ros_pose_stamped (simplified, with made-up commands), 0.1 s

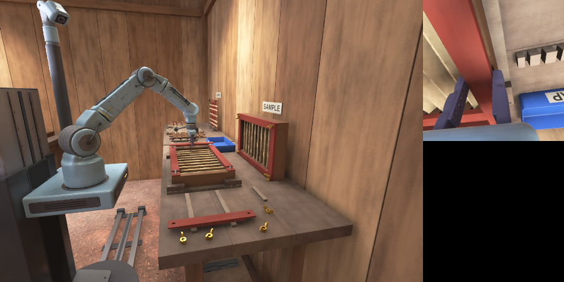R 539 345 93, 0 0 -100, 0 100 0, 33. Base. Camera 403 -864 391, 21 95 -23, 98 -21 0
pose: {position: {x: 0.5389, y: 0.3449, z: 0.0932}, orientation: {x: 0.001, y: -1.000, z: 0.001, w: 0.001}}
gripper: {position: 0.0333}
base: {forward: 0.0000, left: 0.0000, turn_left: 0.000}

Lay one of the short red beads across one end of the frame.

pose: {position: {x: 0.5389, y: 0.3449, z: 0.0852}, orientation: {x: 0.001, y: -1.000, z: 0.001, w: 0.001}}
gripper: {position: 0.0000}
